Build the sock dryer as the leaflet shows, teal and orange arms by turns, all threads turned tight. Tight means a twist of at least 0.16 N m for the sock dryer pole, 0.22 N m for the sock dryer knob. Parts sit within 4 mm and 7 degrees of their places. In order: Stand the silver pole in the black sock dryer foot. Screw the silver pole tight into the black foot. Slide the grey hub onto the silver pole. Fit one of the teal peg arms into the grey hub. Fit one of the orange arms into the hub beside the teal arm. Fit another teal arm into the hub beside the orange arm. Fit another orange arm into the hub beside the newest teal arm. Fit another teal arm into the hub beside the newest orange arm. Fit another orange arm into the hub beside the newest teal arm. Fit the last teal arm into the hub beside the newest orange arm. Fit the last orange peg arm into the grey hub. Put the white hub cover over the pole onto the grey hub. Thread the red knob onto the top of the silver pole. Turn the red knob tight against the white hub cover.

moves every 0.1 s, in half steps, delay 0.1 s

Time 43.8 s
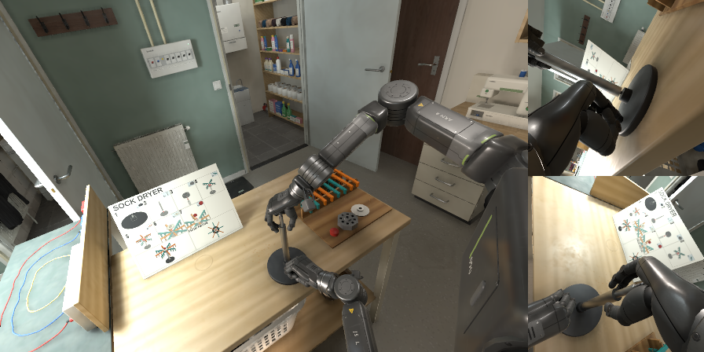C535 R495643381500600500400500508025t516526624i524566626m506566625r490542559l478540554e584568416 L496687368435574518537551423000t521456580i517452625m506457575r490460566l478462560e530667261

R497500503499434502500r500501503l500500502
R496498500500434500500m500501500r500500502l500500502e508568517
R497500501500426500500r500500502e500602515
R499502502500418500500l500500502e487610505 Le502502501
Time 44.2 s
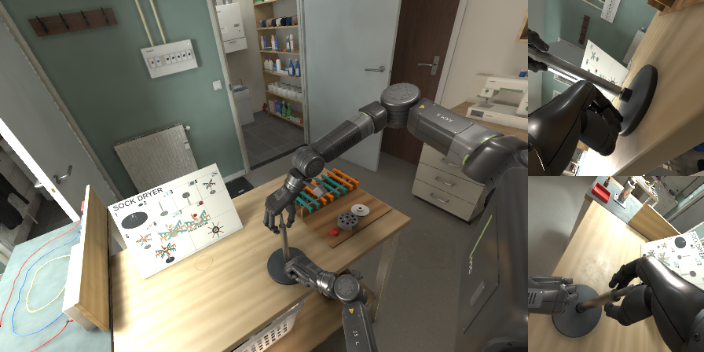C535 R494642381500600500407500463025t515527624i524567626m506567625r490542563l478540557e587574418 L496687368435574518537551423000t521456580i517452625m506457575r490460566l478462560e530667261

R500500504502412501500r500500501 Li501507497
R499500502502404501500r500499501l501500501
R497498497500412500500l501500501
R498496495500446500500r500499501 L501520498i501508496
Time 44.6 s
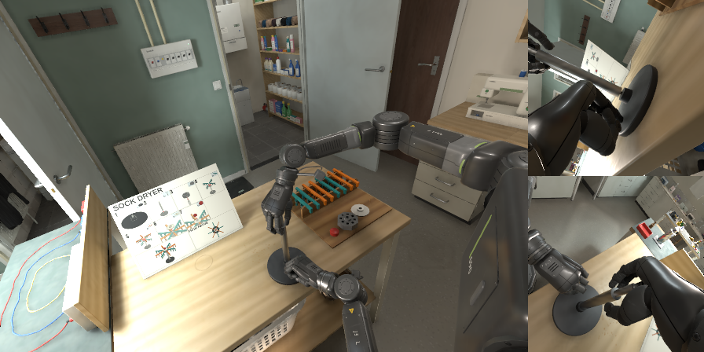C535 R495642382500600500445500417025t515527624i524567626m506567625r490541565l478540559e581591417 L496687368435574518537551423000t521456580i517452625m506457575r490460566l478462560e530667261

Rl500499501 Li501506497
R502496501 Li501506498
Li500504499
Li502509497
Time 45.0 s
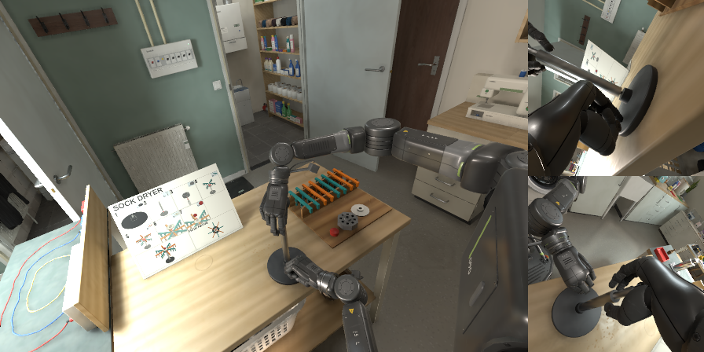C535 R495641381499600500466500406025t515527624i524567626m506567625r490540566l478539560e576592414 L496687368435574518537552423000t521456580i517451625m506457575r490460566l478462560e530667261

hold
Li502510496
hold
R498502504
hold
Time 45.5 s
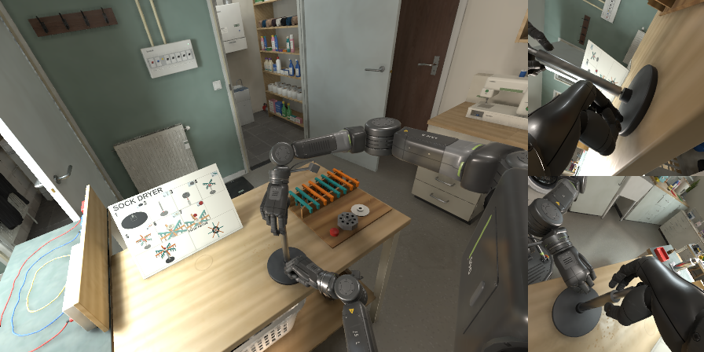C535 R495641381500600500466500406025t515527624i524567626m506567625r490540566l478539560e576592414 L496687368435574518537552423000t521456580i517452625m506457575r490460566l478462560e530667261

Li502510496
R497500501
Li502511496
hold
Ri500498500m500499500 Li502510496
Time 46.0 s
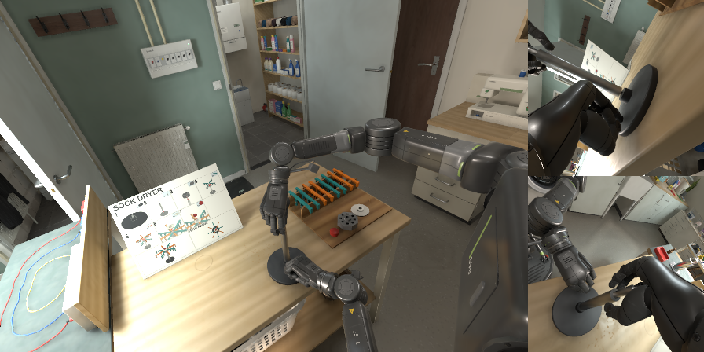C535 R495642382500600500466500406025t515527624i524567626m506567625r490540566l478539560e576592414 L496687368435574518537552423000t521456580i517452625m506457575r490460566l478462560e530667261

R500500500498504499500t500504500i500494500m500495500
R500500500498510499500i500495500
R499500502500542500500m500495500 Li501510496
R499500502503580499500t500502500i500498500m500499500e557466529
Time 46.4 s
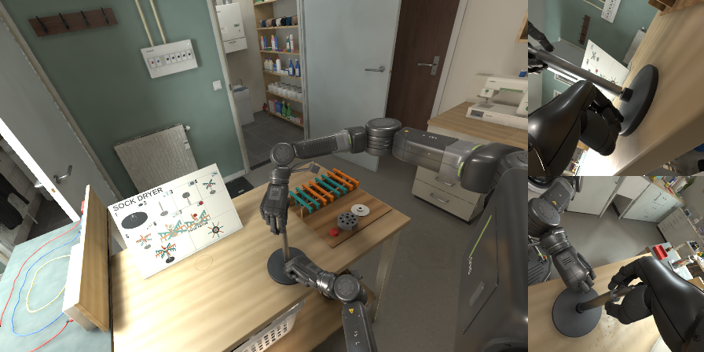C535 R495642381500600500461500408018t516529624i524562626m506563625r490540566l478539560e576593414 L496687368435574518537552423000t521456580i518452625m506457575r490460566l478462560e530667261

R500498500500596500500t501514496i499491497m500494497r500501498l501501498
R500498500499592502500t502524491i498486495m500489495r500500497e547442518
R500498500499582502500t503527489i497485494m500487494l501501497 Le500500500
R498496499497578501500t504527489i497484494m499487494r500500497 Li502509496
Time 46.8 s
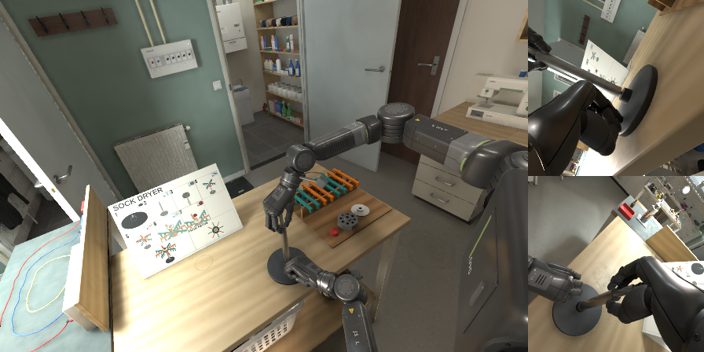C535 R495642382500600501415501448013t515532623i525561625m506561624r490540564l479540558e586585419 L496687368435574518537552423000t521456580i517452624m506457575r490460566l478462560e530667261

R498496499498574499500t504525491i497485495r500500497l501500498
R498498499498574499500t503522492i497486495m499489495r500500497l500500498
R498498499500578500500t503514495i497491497m500494497r500500497l500500498 Li502510496
R497498501500586500500t502508498i498494498m501496499l500500498e468484484
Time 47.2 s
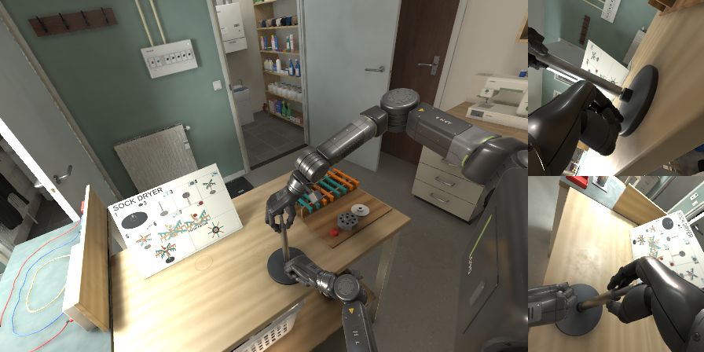C535 R495642381500600500400500497013t515533624i524560625m505561624r490540561l479540555e587575418 L496687368435574518537552423000t521456580i518452625m506457575r490460566l478462560e530667261

R497498501500594500500t502506498i499494498m501497499r500501497l500501498
R497498501500604500500i499494498l500501498e432488465 Li501510496
R497498501500612500500t502507498r500501498l500501498
R497498501500620500500t502508498m499496498r500501498l500501498e409496442
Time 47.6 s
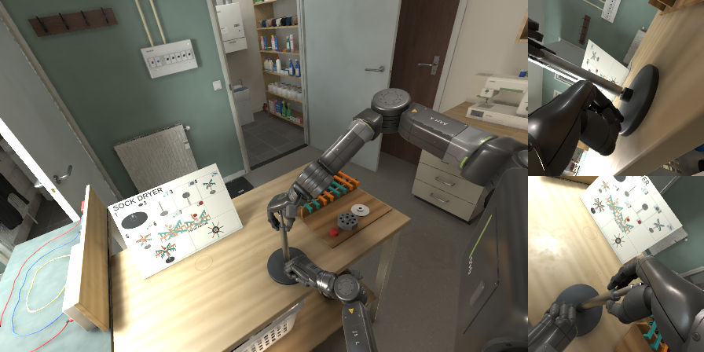C535 R495642381500600500419500559015t515531624i524561626m507562625r490541558l478541553e579573414 L496687368435574518537552423000t521456580i518452625m506457575r490460566l478462560e530667261

R497498501501622498500t503513497i498492498m499494498
R499498502501620498500t503515496r500501499e415512434 Li501509496
R500498500501614498500t503516495i498492497m500494498r499502499
R500498500501578498500t503513496i499493497m500495498
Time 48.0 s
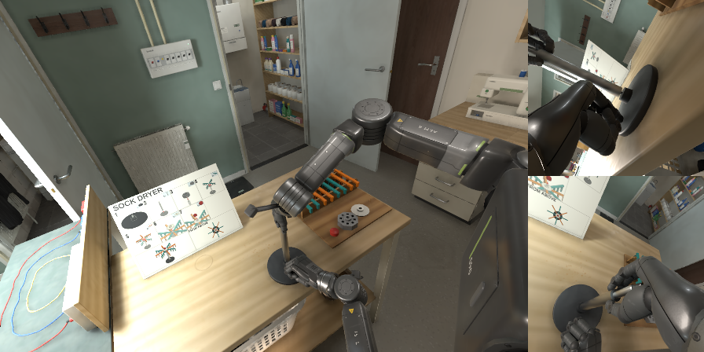C535 R495642382499600500489500599014t515531624i524560626m506561625r490542556l478542551e562574402 L496687368435574518537552423000t521456580i517452625m506457575r490460566l478462560e530667261

R500498500501536498500t502510497i499494498m500497498 Li502511496
Rt502508498i499495499m500497499 Li501510496
Rt502505499i499496499m500499499 Li502510496
R499498502498500499500r500500501l501500501
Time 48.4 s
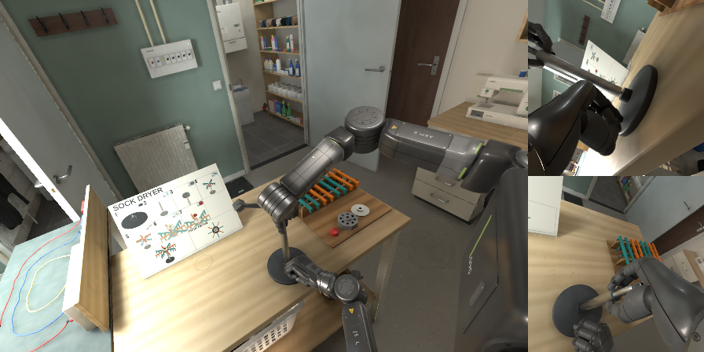C535 R495642381500600501514499599015t515531624i524561626m506561625r490543556l478542551e556576397 L496687368435574518537552423000t521456580i517452625m506457575r490460566l478462560e530667261

Rt502504499
Ri499496499r500499502l501499502 Li502511496
R499498502500478500500t501503500i499498500m500499500r500500501l500499500
R499498502500436500500t500501500i500499500m500500501r500500499l500500499e538480533
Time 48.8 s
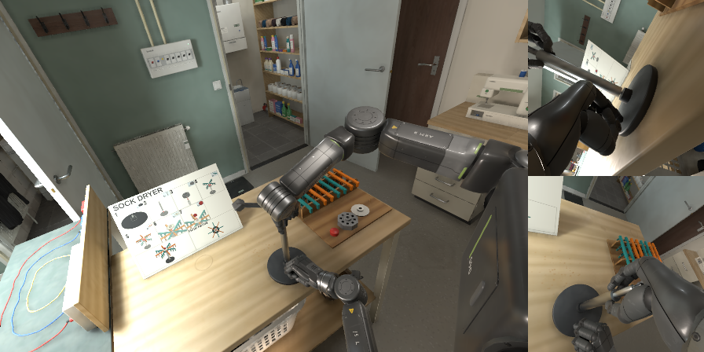C535 R495642381500600500513500599016t515531624i524561626m506562625r490542557l479541552e556576397 L496687368435574518537552423000t521456580i517452625m506457575r490460566l478462560e530667261

R501498503500398500500t500499500i500501500m500501500 Li501509496
R502500501500382500500t500499500i500502500m500502500e578478561
R502500501500378500500t499498500i500503500
R502500501500380500500t499498500i500504500m500503500 Li502511496
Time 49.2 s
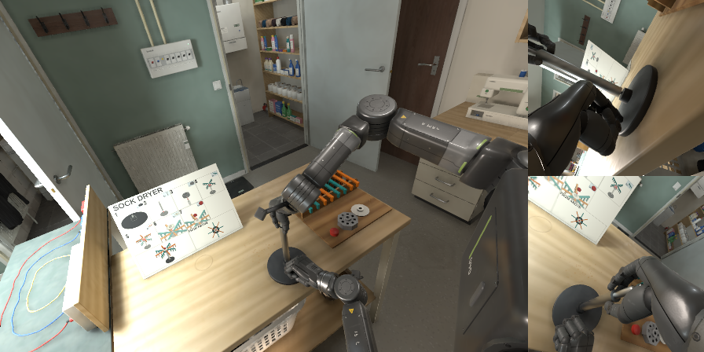C535 R494642381500600500447500585019t516529625i524562626m506563625r490543556l478541551e566573406 L496687368435574518537552423000t521456580i517451625m506457575r490460566l478462560e530667261

R502500501498384499500t500497500e589508553 Li501510496
R499500502498394499500t500499500i500505500m500502500r500499502l501499502e571500537
R499500502498402499500i500503500r500499504l501498505e552490522 Li502511496
R497500501499412502500l500499504
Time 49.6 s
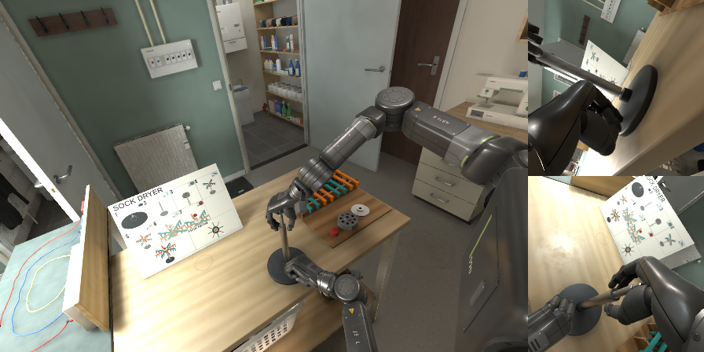C535 R495642381501600500403501524025t515526625i524567626m506566625r490542557l478541552e582573416 L496687368435574518537552423000t521456580i517452625m506457575r490460566l478462560e530667261

R497500501499422502500i500500499m501501500r500499506l500499502
R497500501497430501500r500499505l500500502 Li501510496
R497500501498428499500r500499505 Li501509497
R497500501500424500500r500500502e499572508
